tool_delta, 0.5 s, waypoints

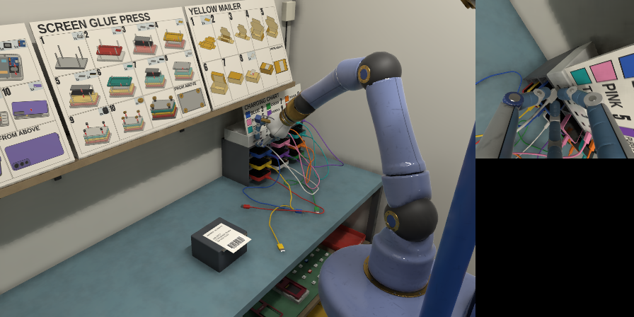R 80 570 1281, -53 72 45, 32 -33 89, 14, tips 0 -16 146, 11 7 144, -14 8 146. Base. Camera 759, 0 45 89, 100 0 0

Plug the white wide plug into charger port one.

R503502506500500501486t500507497i496497498m507493496 B500500500
